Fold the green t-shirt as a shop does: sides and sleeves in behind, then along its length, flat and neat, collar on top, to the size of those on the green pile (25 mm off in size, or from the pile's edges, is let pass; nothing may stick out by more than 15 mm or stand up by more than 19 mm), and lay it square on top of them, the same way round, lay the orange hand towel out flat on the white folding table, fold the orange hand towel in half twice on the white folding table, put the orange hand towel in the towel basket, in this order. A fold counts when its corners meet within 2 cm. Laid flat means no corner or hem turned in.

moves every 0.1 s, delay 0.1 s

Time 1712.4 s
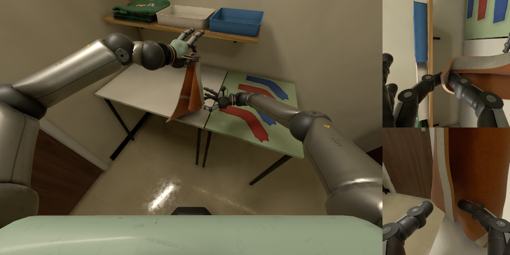C553 R516633394402521507506496600031t500474644i523603629m500522647r477603629e590580311 L502563396555531578485595473000t500510646i523422645m500494648r477422645e393555308 E500553

Rt500504501m500495500
Rt500504500m500495500
Rt500505500m500495500
Rt500505500m500495500
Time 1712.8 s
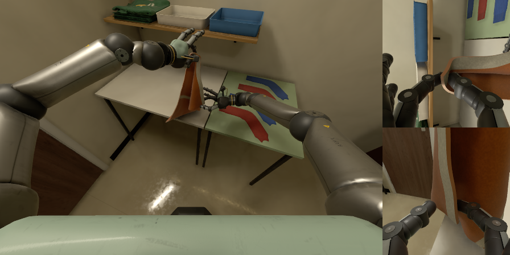C553 R516633394402521507506496600022t500477645i523603629m500517647r477603629e590580311 L502563396555531578485595473000t500510646i523422645m500494648r477422645e393555308 E500553

Rt500505500m500495500
Rt500505500m500495500
Rt500505500m500495500
Rt500505500m500495500
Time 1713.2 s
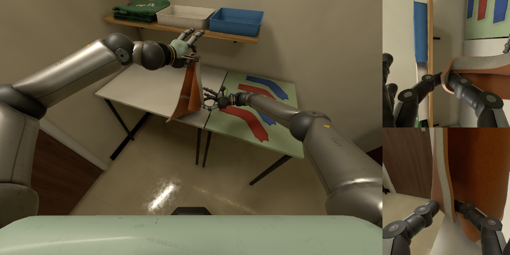C553 R516633394402521507506496600010t500483645i523603629m500511647r477603629e590580311 L502563396555531578485595473000t500510646i523422645m500494648r477422645e393555308 E500553

Rt500505500m500495500
Rt500505500m500495500
Rt500505500m500494500
Rt500506499m500493499
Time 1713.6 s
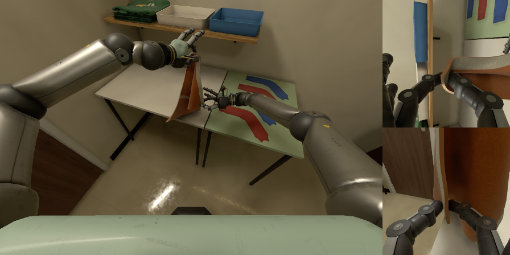C553 R516633394402521507506496600003t500487646i523603629m500507648r477603629e590580311 L502563396555531578485595473000t500510646i523422645m500494648r477422645e393555308 E500553

Rt500507499
Rt500515493i500497503m500479489r500498502
Rt500527485i500494505m500462474r500495504
Rt500536476i500494505m500451458r500494505
Ri500494505m500452459r500494505
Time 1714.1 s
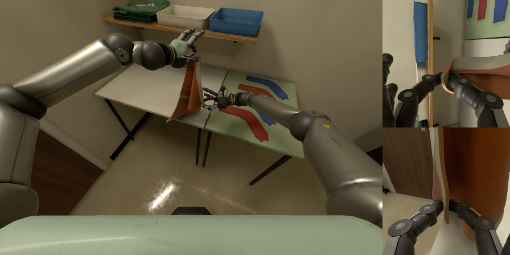C553 R516633394402521507506496600001t500488646i523599632m500506648r477600631e590580311 L502563396555531578485595473000t500510646i523422645m500494648r477422645e393555308 E500553

Ri500494505r500494505
Ri500494505r500494505
Ri500493505r500493505
Rr500493504
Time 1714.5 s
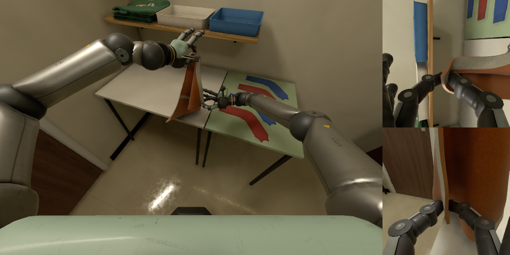C553 R516633394402521507506496600000t500488646i523592638m500506647r477592638e590580311 L502563396555531578485595473000t500510646i523422645m500494648r477422645e393555308 E500553

Rr500494504
Ri500497502r500494504
R500499498i500496502r500493504
Rr500497502
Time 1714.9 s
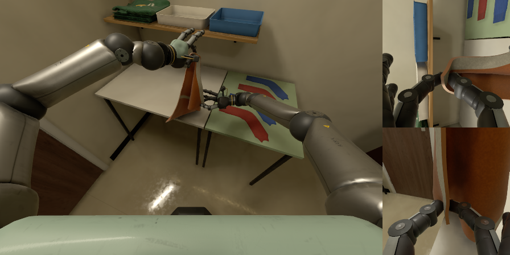C553 R516633394402521507506496600000t500488646i523587641m500506647r477585642e590580311 L502563396555531578485595473000t500510646i523422645m500494648r477422645e393555308 E500553

hold
R500499498i500497502r500499500
Ri500496502r500500499
hold
Ri500499500r500498501
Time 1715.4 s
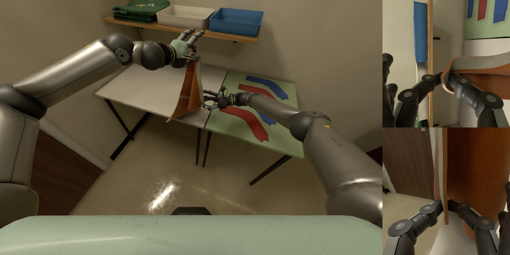C553 R516633394402521507506496600000t500488646i523581644m500506647r477583643e590580311 L502563396555531578485595473000t500510646i523422645m500494648r477422645e393555308 E500553

R500496498i500498500r500495502 L500496499
R500490498i500498501e496492501 L500490499e501491500
R500481498i500497501e495483502 L500482498e500483500
R499474497e495477502 L499475498e500477500
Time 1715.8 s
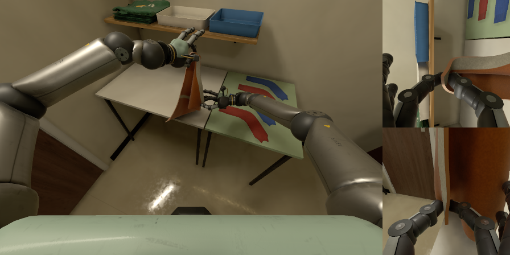C553 R517633394402521507506496600000t500488646i523579644m500506647r477578645e590580310 L502563395555531578485595473000t500510646i523422645m500494648r477422645e393555308 E500553

R499471497e497476502 L499472498e501476501
R500472498e497476502 L500471499e502476501
R500473499e496477502 L501473499e502476501
R500477498e495479502 L500477499e501478501
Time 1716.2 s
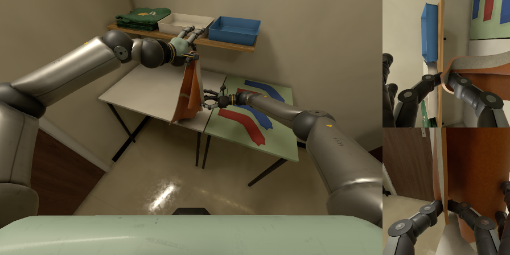C553 R517631394402521507506496600000t500488646i523578645m500506647r477578645e591579311 L502562396555531578485595473000t500510646i523422645m500494648r477422645e394554308 E500553

R500477498e494480502 L499477498e500479500
R500477498e494480502 L499477498e500479500
R499479498e492482502 L500479498e501480500
R499485498e490487502 L500486499e500484500
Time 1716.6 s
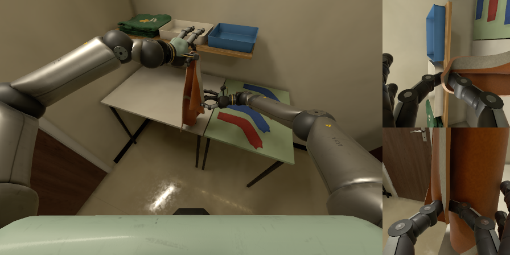C553 R517632394402521507506496600000t500488646i523578645m500506647r477578645e591580310 L502562395555531578485595473000t500510646i523422645m500494648r477422645e393556308 E500553

L500494499
hold
R500499499
hold
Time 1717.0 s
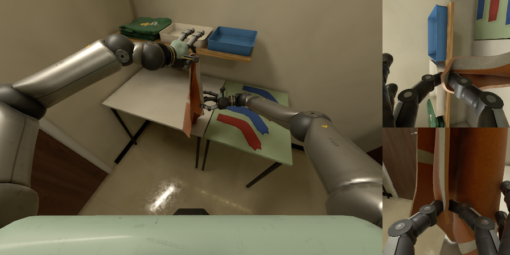C553 R516634394402521507506496600000t500488646i523578645m500506647r477577645e590580311 L502564396555531578485595473000t500510646i523422645m500494648r477422645e393555308 E500553

hold
hold
R505495503504502497500 L497498496
R509492508508504495500 L495499495501500500500
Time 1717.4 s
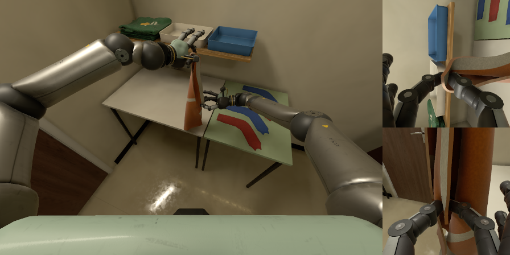C553 R517633394403521507506496600000t500488646i523578645m500506647r477577645e590580311 L502563395555531578485595473000t500510646i523422645m500494648r477422645e393555308 E500553

R511490510510505494500 L494499495502499500500
R511490509511505494500 L494499495502499500500
R512489510511505494500 L494498495502499500500
R511487510511505493500 L494499495
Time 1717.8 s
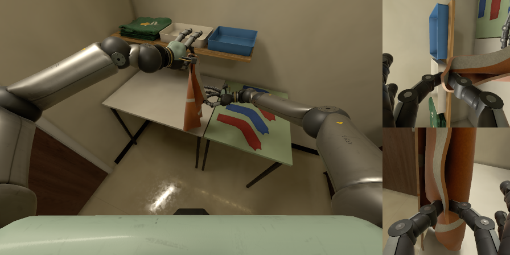C553 R522629400406528519513478597000t500488646i523578645m500506647r477578645e597573310 L499563394554529579485596475000t500510646i523422645m500494648r477422645e390556306 E500553

R511487510511505493500 L494499495502499500500
R511485510512505493500 L493499495
R511484510512506493500 L493500495502499500500
R510482510513506493500 L493499494502499500500
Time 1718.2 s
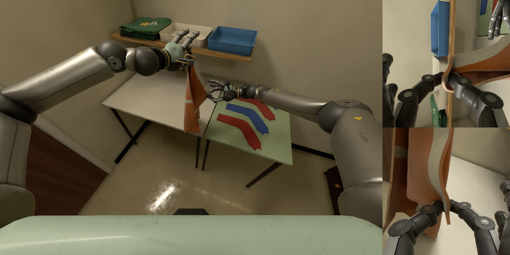C553 R527624405411533531517462591000t500488646i523578645m500506647r477578645e602567308 L496563392553527580486596477000t500510646i523422645m500494648r477422645e388557304 E500553

R509482509513506492500 L493499494502499500500
R509479510514507492500 L493499494502498500500
R508478509514507492500 L494499493502498500500
R508477508514507491500 L494499493502499500500
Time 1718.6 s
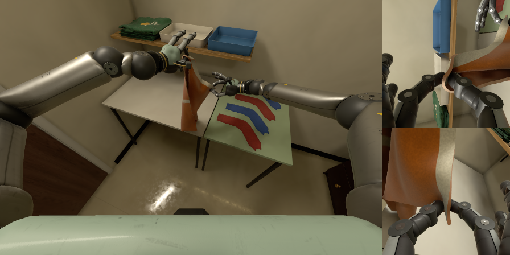C553 R531616411419535548520440578000t500489646i523578645m500507648r477578645e609558305 L493564390551525583486597479000t500510646i523422645m500494648r477422645e385558302 E500553

R507477506515507491500 L493500493502499500500
R506477505515507492500t500534478 L493500493502499500500
R506476505515507492500 L494498493503499500500
R505475505515507491500 L493497492503498500500
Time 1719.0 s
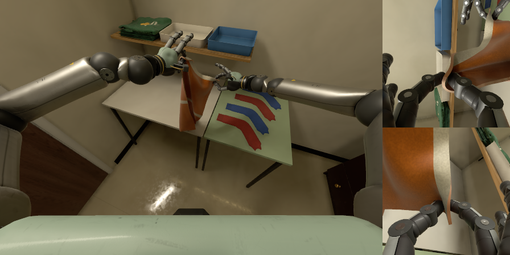C553 R534607414428533562519424563000t500489645i523578645m500507648r477578645e613554303 L491564388550522584487597482000t500510646i523422645m500494648r477422645e383559300 E500553

R505475504514507491500 L492497492502498500500
R503474504514507492500 L492497492502499500500
R503472504514507492500 L491498493502499500500
R502472504514506492500 L492498493502499500500
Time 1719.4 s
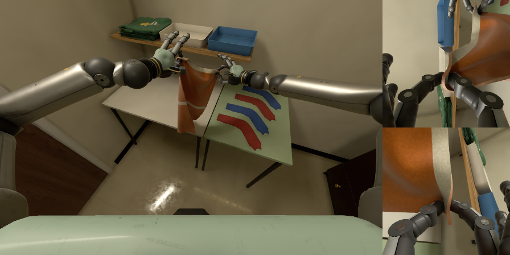C553 R537595417441526577513409540000t500489645i523578645m500507648r477578645e616548300 L487563385547519586487598485000t500510646i523422645m500494648r477422645e379560296 E500553

R501470504514506492500e499491500 L493497494502499500500
R500471503513506493500e497490502 L493496494502499500500e495497495
R500471502512506493500 L493496495502499500500
R499472502512506493500 L494496495502499500500
